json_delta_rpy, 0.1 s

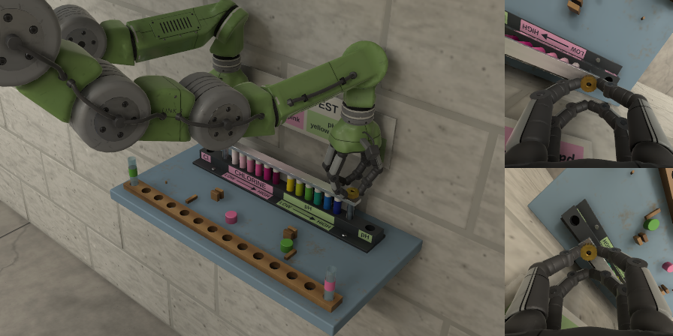R 641 -346 93, -1 0 -100, -84 54 1, 18, tips 18 -17 146, 18 17 146, -18 5 142, -18 -5 142. L 648 -14 94, -1 0 -100, -38 92 0, 17, tips 19 16 146, 18 -17 146, -18 -6 142, -18 4 142. Base. Camera -230 -861 770, 63 56 -54, 66 -75 1

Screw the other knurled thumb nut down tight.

{"right": {"position": {"x": 2.0, "y": -3.5, "z": -0.1}, "rotation": {"roll": -0.4, "pitch": -0.1, "yaw": -12.6}, "grip": 0.03}, "left": {"position": {"x": 0.0, "y": -3.6, "z": 0.1}, "rotation": {"roll": 0.4, "pitch": 0.1, "yaw": -12.1}, "grip": 0.02}}
